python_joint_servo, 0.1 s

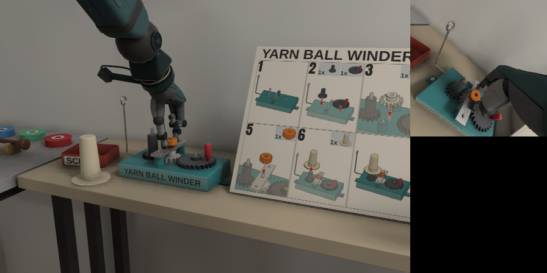R joints 13 31 102 10 0, 653 -126 820, 0 0 -100, 97 -23 0, 17, tips 15 25 125, 15 70 125, 7 45 70. Torso joints 479. Base. Camera -150 -388 1062, 94 22 -27, 22 -97 -2
arm.servo_j([0.234, 0.534, 1.778, 0.182, -0.003])
arm.gripper.move(0.017)
arm.move_thumb(0.015, 0.025, 0.125)
arm.move_index(0.015, 0.070, 0.125)
arm.move_middle(0.007, 0.045, 0.070)
torso.move(0.479)
base.move(0.000, 0.000, 0.000)

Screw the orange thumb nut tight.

arm.gripper.move(0.018)
arm.move_thumb(0.005, 0.025, 0.125)
arm.move_index(0.025, 0.069, 0.125)
arm.move_middle(0.007, 0.045, 0.069)
